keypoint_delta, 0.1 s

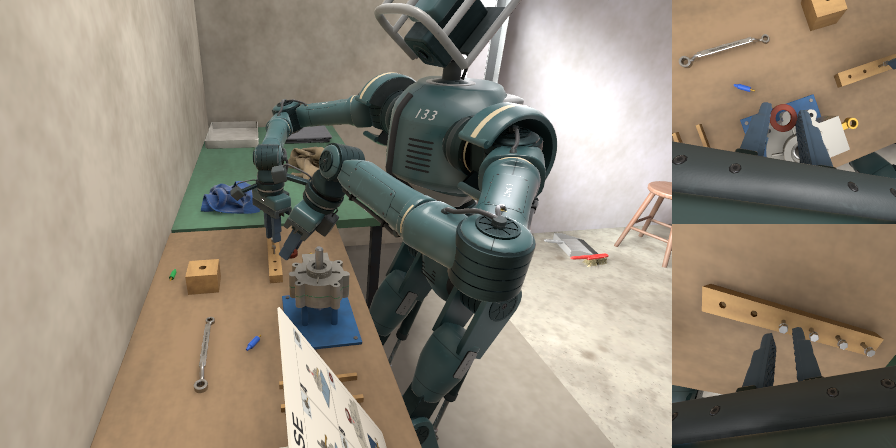R -153 522 986, 1 100 0, -64 0 77, 20. L -80 408 720, -45 87 18, 36 0 93, 29. Base. Camera 598, 1 44 90, 100 -2 0

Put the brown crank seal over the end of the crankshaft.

R500500500 L539485511498501484515501538 B500500500
